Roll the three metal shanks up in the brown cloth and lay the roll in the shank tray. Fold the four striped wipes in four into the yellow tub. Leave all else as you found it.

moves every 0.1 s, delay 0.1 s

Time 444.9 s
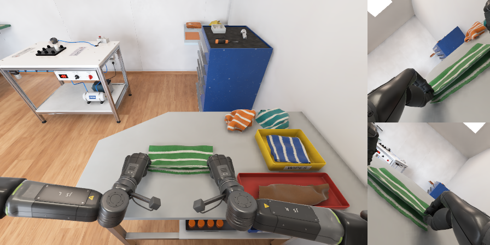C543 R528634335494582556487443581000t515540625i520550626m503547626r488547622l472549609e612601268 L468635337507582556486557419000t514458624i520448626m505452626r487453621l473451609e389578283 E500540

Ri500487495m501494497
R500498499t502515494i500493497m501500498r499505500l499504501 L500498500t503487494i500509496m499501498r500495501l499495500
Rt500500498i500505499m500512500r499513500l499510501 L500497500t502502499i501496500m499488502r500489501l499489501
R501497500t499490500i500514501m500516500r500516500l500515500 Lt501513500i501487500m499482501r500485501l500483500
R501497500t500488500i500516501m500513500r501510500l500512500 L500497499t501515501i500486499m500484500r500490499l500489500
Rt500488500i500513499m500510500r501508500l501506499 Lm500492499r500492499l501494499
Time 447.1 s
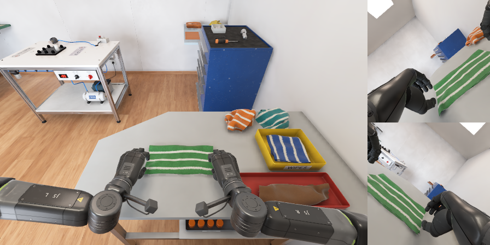C543 R529626330494582556487443581023t515528624i521565625m504565625r487566622l472568609e614599268 L468626332507582556486557419023t515472624i521435625m504434625r487434621l472432609e386574282 E500540

hold
hold
hold
R500500500
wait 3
R499497501499497500500t500494500i500506500m500506500r500506500l500506500 L498497500499501499500t500506500i500494500m500494500r500494500l500494500
R498494503497494500500t500491500i500509500m500509500r500509500l500509500 L496495500497501498500i500493500m500493500r500493500l500493500
R498490504495492499500 L494492501496501498500
R497488505493489499500t500496500e511477509 L493491501495502497500
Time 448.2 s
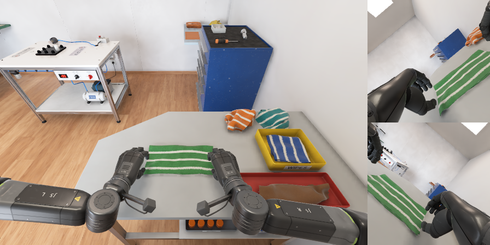C543 R529626330492583555485444582029t515525624i521569625m504568625r487569622l472571609e615598268 L467626332508583555486556418029t515475624i521432625m504431625r487431621l472429609e384573281 E500540

R496488506492487499500e512472510 L491489501495502496500t500501500
R494488506492486499500 L490488501494502495500
R494488507492485498500 L490487501494502495500
R493489508492484497500 L489487501493502495500
R493491508492484497500 L489488501493503495500
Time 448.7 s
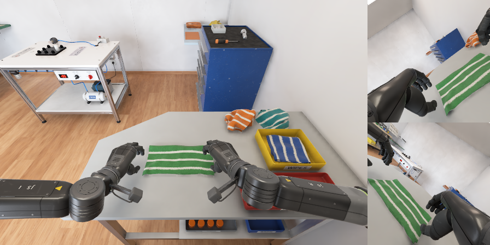C543 R526621333484589542466455583040t515519624i521574625m504574625r487575622l472577609e620585273 L463621332515587547487549414036t515478624i521428625m504427625r487427621l472426609e378565274 E500540

R492494507493485497500 L488488502494503495500
R491496507494485496500 L488489502495503495500
R489499508494485496500 L488489501495502495500
R487499509494484496500 L488490501494502495500
R486500510494484495500 L487490502494502495500
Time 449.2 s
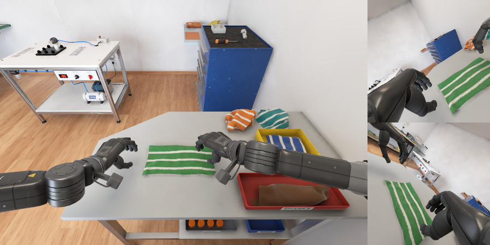C543 R521618337481595524440469574040t515519624i521574625m504574625r487575622l472577609e619574280 L457615333526590536487540409036t515478624i521428625m504427625r487427621l472426609e372559264 E500540

R484500510495483495500 L487490503494503494500
R483501510496483495500e481476524 L486490503495503494500
R483501510496483495500 L486490503495502494500
R484501510497484495500 L486490503494502494500
R484502508497484495500 L486490503494502494500
